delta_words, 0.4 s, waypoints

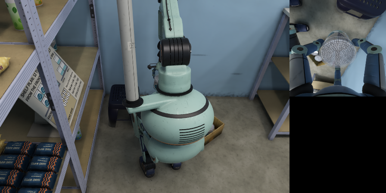R 126 987 1284, -6 100 -4, 21 5 98, 80, tips 0 -47 147, 42 24 147, -43 24 147. Base. Camera 1393, 1 66 75, 100 -2 0

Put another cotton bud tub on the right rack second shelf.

R left 108 up 58 tipaway 3 ccw 37 tipleft 1 close 15t500512498i482490497m516491497 B500500500
